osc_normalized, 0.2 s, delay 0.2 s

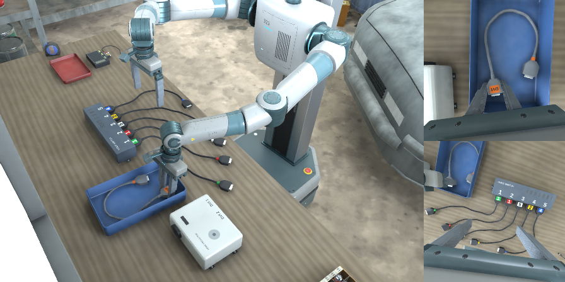R 716 -99 1035, 0 0 -100, 0 -100 0, 128. L 849 159 819, 14 -2 -99, -1 -100 2, 39. Camera 1335 886 1921, -50 -51 -70, -74 68 2

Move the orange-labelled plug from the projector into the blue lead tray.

[0.000, 0.000, 0.000, 0.000, 0.000, 0.000, -1.00, 0.000, 0.000, -0.002, 0.000, 0.000, 0.000, 0.16]
